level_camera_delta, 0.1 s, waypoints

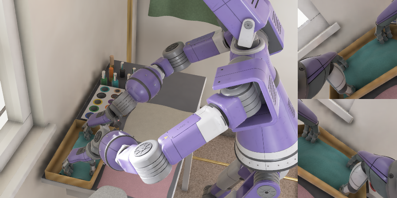R -147 1260 1296, 0 100 0, -97 0 25, 62, tips 15 8 124, 21 84 125, 4 86 125, -12 83 122. L -190 1261 1128, 0 100 0, 97 0 -26, 59, tips 16 -10 124, 21 -87 125, 4 -83 124, -13 -84 122. Base. Camera 1281, 3 63 78, 100 -4 0

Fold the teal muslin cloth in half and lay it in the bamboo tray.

R497503501500500499504t500499500i500500500m500504501r500498500 L497503501500500499509t500507500i500503501m500492501r500500500 B500500500
